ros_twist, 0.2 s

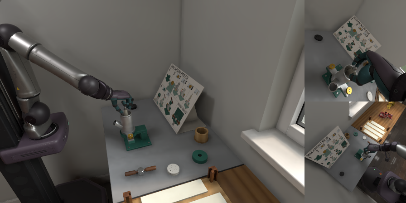R 469 -83 212, 17 7 -98, 89 42 19, 30, tips 15 25 124, 24 70 125, 6 69 125, -10 41 62, -21 39 56. Base. Camera 403 -882 700, 22 84 -50, 96 -28 -5

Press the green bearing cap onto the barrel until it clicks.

twist: {linear: {x: 0.107, y: -0.086, z: 0.069}, angular: {x: 0.00, y: 0.05, z: -0.17}}
gripper: {position: 0.033}
thumb: {thumb_x: 0.000, thumb_y: 0.000, thumb_z: 0.000}
index: {index_x: 0.000, index_y: 0.000, index_z: 0.000}
middle: {middle_x: 0.000, middle_y: 0.000, middle_z: 0.000}
ring: {ring_x: 0.001, ring_y: 0.001, ring_z: 0.005}
little: {little_x: -0.002, little_y: -0.002, little_z: 0.006}
cmd_vel: {linear: {x: 0.000, y: 0.000}, angular: {z: 0.00}}
